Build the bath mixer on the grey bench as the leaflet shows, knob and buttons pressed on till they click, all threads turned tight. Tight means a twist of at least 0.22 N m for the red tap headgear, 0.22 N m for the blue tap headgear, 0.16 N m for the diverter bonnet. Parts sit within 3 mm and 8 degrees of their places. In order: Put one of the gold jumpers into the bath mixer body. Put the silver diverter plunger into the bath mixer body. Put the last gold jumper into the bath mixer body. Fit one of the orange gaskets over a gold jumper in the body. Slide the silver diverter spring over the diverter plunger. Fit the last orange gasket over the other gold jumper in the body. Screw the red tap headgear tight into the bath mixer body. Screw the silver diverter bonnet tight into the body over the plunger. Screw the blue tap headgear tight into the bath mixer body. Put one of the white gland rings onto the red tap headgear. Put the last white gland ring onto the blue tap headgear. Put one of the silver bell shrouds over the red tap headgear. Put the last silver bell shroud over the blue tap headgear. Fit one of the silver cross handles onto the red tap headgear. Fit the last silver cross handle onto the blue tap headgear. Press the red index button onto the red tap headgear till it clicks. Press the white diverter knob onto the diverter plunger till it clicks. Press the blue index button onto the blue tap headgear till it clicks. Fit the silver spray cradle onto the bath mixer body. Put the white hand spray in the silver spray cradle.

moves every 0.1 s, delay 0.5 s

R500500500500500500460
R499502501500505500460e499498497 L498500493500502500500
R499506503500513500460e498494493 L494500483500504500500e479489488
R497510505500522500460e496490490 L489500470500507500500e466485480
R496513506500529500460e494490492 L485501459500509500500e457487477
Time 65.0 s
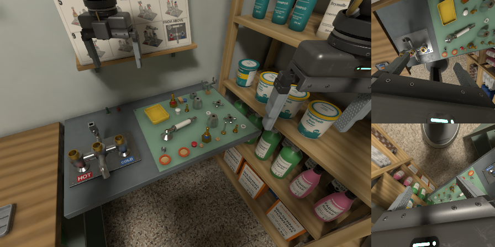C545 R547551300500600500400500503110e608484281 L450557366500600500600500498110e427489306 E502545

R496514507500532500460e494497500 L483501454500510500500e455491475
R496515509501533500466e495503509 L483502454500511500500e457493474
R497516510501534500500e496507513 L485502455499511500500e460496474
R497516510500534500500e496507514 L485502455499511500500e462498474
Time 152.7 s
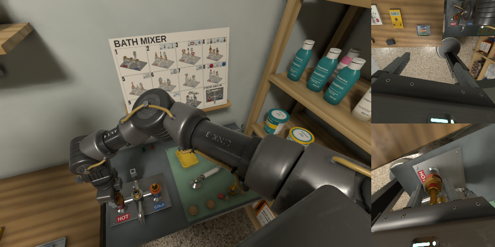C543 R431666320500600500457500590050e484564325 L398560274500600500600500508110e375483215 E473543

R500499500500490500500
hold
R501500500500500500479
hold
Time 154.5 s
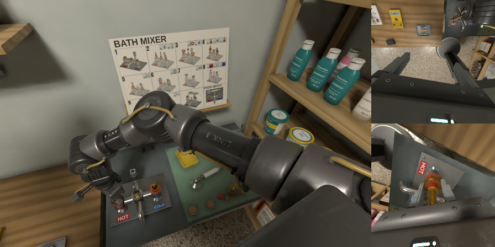C543 R431666320500600500430500572039e484568326 L398560274500600500600500508110e375484215 E473543

R500501500501554501500
R500501500501554501500e502507500
R500501500501554500500e501502499
R500502500501554500500e500501499
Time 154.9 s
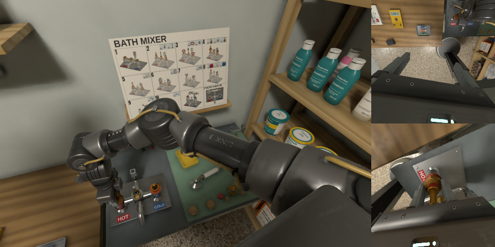C543 R431666320500600500502500600039e486574326 L398560274500600500600500508110e375483215 E473543

R500502500501554500500e500501499
R500502500501554500500e500501499
R500502500501554500500e500501499
R500501500501553500500e498499499
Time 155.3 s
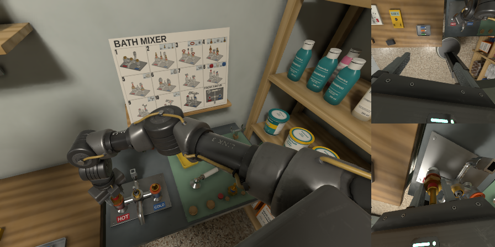C543 R431667320500600500573500569039e487577325 L398560274500600500600500508110e375483215 E473543

R500501500501554500500e499501499
R500501500501554500500e500501499
R500501500501554500500e500501499
R500501500501554500500e499500499
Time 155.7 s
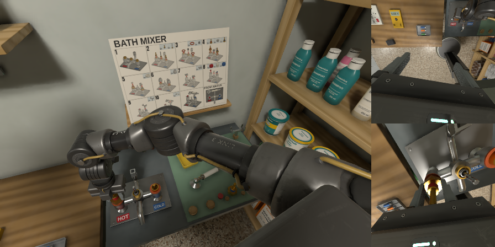C543 R431667320500600500600500496039e487577326 L398560274500600500600500508110e375483215 E473543

R500502500501554500500e499500499
R500502500500554500500e499500499
R500501500500554500500
R500501500500554500500e499502499
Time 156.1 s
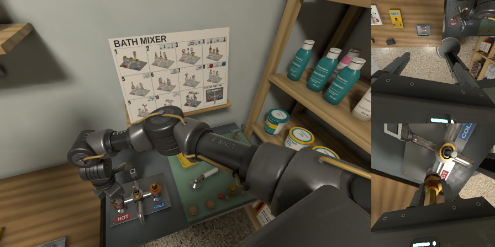C543 R431667320500600500559500419039e487577326 L398560274500600500600500508110e375483215 E473543

R500501500500553500500
R500501500500553500500
R500501500500550500500
R500501500500531500500e500503499
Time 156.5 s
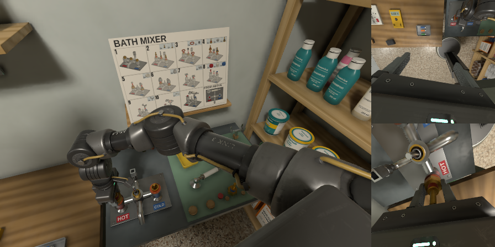C543 R431667320500600500492500400039e488578326 L398560274500600500600500508110e375483215 E473543

R500501500500511500500
hold
hold
R500501500500500500512
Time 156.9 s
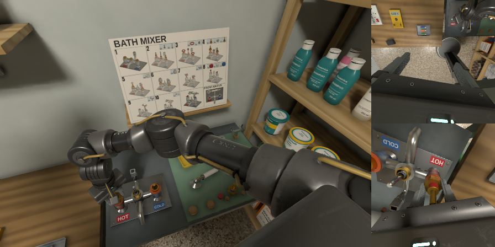C543 R431667320500600500424500435039e488581325 L398560274500600500600500508110e375483215 E473543

hold
hold
hold
R500500500500496500500
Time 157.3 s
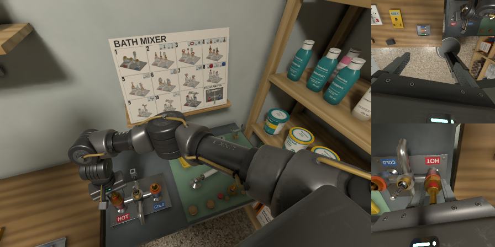C543 R431667320500600500413500451039e488580325 L398560274500600500600500508110e375483215 E473543

R501500500500477500500
R501500500500457500500
R500499500500448500500
R499499500500447500500
R500500500500445500500
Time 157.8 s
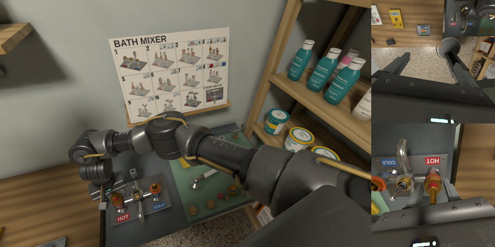C543 R431667320500600500413500450051e488580325 L398560274500600500600500508110e375483215 E473543

R500500500500446500500e496485501
R500500499500446500500
R500499500500446500500
R500499500500447500500
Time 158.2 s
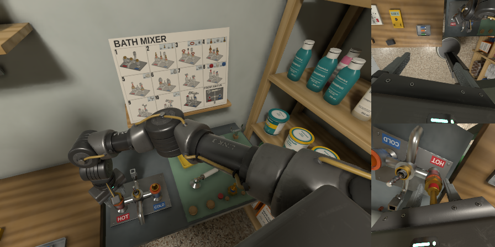C543 R431667320500600500467500405051e487577326 L398560274500600500600500508110e375483215 E473543

R500500500500447500500
R500500500500446500500
R500500500500446500500
R500499500500446500500e498494499
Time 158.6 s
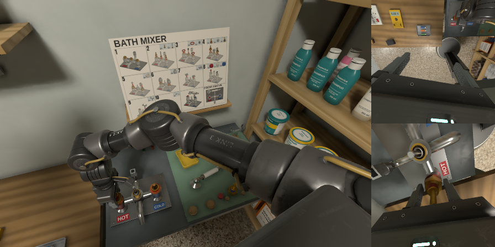C543 R431667320500600500547500412051e485571326 L398560274500600500600500508110e375483215 E473543

R500499500500446500500e500500500
R501500500500446500500e501501501
R501500501500447500500e501501501
R500500501500446500500e500501500
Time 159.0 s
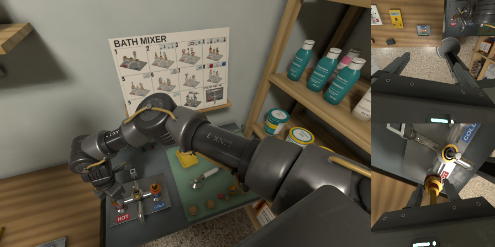C543 R431667320500600500596500472051e484565325 L398560274500600500600500508110e375483215 E473543

R500500500500445500500e501499500
R500500499500446500500e500500500
R500500500500447500500e500500500
R500500500500446500500e500499500
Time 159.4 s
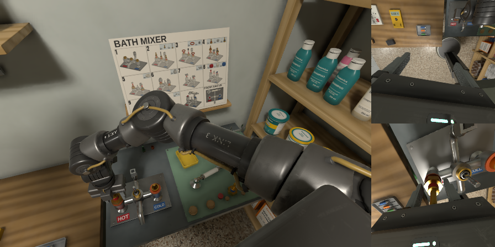C543 R432667320500600500587500549051e484565325 L398560274500600500600500508110e375483215 E473543

R500500500500446500500e501499500
R500500500500446500500e500500500
R500500500500446500500e500499500
R501500500500447500500e500501501
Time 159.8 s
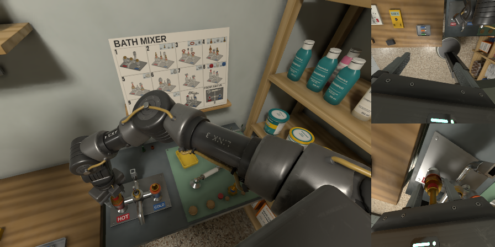C543 R431667320500600500534500594051e484565325 L398560274500600500600500508110e375483215 E473543

R501499500500449500500e500501501
R500500500500468500500
R500500500500488500500
hold
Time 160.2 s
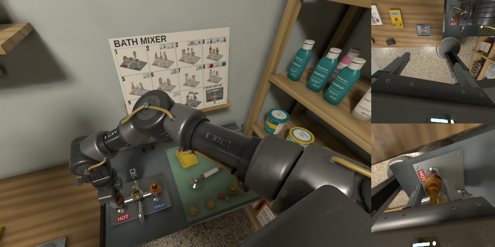C543 R431667320500600500447500585051e483565325 L398560274500600500600500508110e375483215 E473543

R500499500500501500478
R500500500
hold
hold
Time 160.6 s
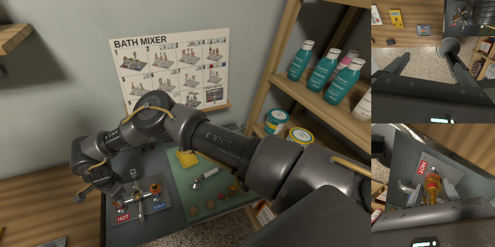C543 R431668320500600500413500550051e483565325 L398561274500600500600500508110e375484215 E473543

hold
hold
R500500500500503500500
R500500500500523500500
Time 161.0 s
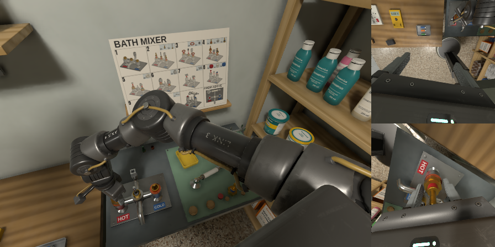C543 R431668320500600500414500551039e483565325 L398561274500600500600500508110e375484215 E473543

R500500500500544500500
R500500500500554500500
R500500500500555500500
R500500500500555500500
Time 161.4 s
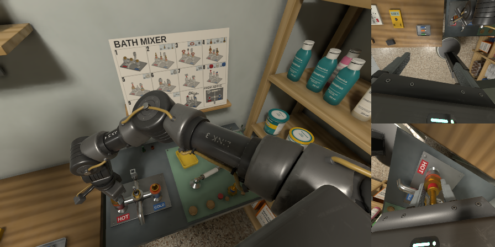C543 R431667320500600500417500555038e483565325 L398561274500600500600500508110e375484215 E473543

R500500500500556500500
R500500500500556501500
R500500500500556501500
R500500500500556500500e501508499
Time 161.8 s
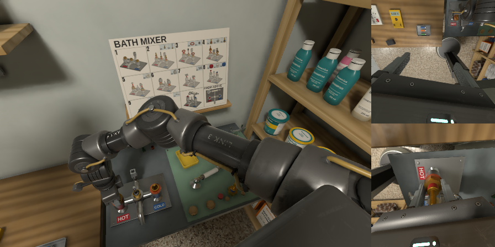C543 R431668320500600500470500596038e485571325 L398561274500600500600500508110e375484215 E473543

R500500500501555500500
R500500500501555500500e502501500
R500500500501556500500e500498500
R500500500501556500500e500499500
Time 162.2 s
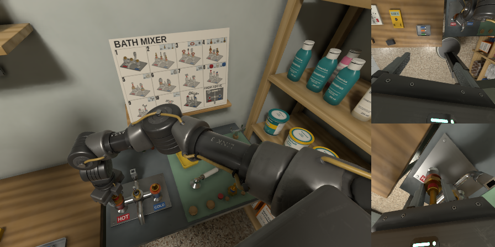C543 R432668320500600500560500580038e487577325 L398561274500600500600500508110e375484215 E473543

R500500500501555500500e499500499
R500500500501555500500e499499499
R500500500501556500500e498498499
R500500500501557500500
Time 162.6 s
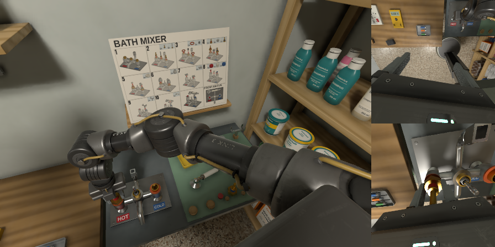C543 R431667320500600500598500520038e487578325 L398560274500600500600500508110e375483215 E473543

R500500500501556500500e499500499
R500500500501556500500e499496500
R500500500501555500500
R500500500500555500500e500501500
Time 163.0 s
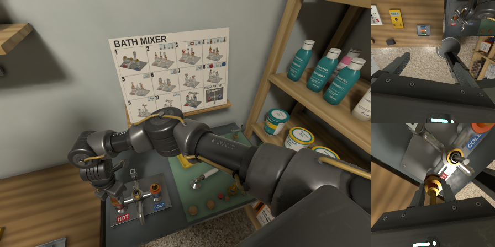C543 R431667320500600500575500434038e487577325 L398560274500600500600500508110e375483215 E473543

R500500500500555500500e499497500
R500500500500556500500
R500500500500556500500e500508498
R500500500500556500500
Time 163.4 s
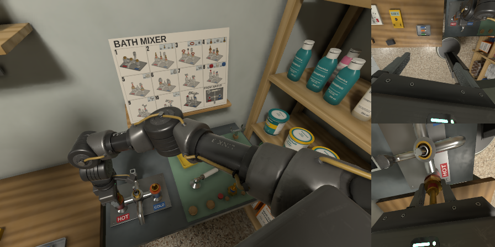C543 R431667320500600500501500400038e488578325 L398560274500600500600500508110e375483215 E473543

R500500500500552500500
R500500500500533500500
hold
hold
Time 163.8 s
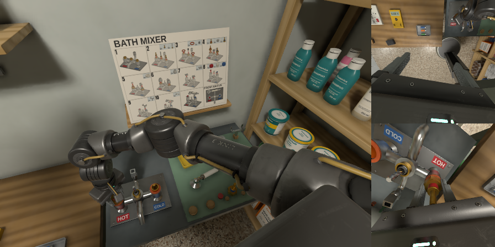C543 R431668320500600500427500432038e488579325 L398560274500600500600500508110e375483215 E473543

hold
R500500500500500500512
hold
hold
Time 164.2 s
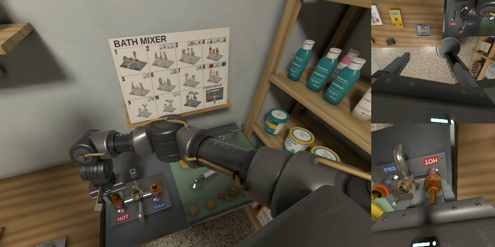C543 R431668320500600500406500465038e488582324 L398560274500600500600500508110e375483215 E473543

hold
R501500500500488500500
R501500500500467500500
R500499500500452500500e496487502
R500499500500447500500
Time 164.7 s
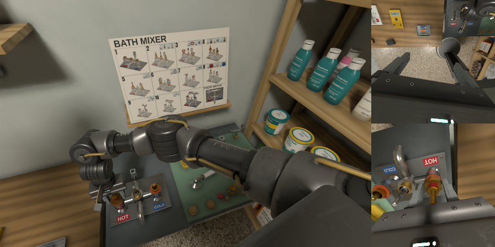C543 R431668320500600500406500465050e489582324 L398560274500600500600500508110e375483215 E473543

R500500500500446500500
R500500500500446500500
R500499500500446500500
R500499500500446500500e496485501
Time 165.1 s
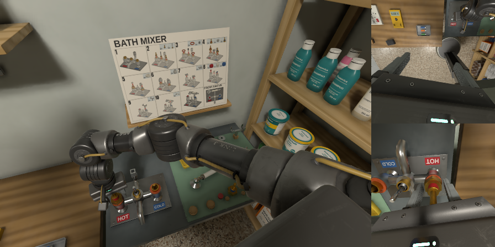C543 R432668320500600500422500437050e488580325 L398560274500600500600500508110e375483215 E473543

R500500500500446500500
R500500499500447500500
R500500500500446500500
R500499500501446500500
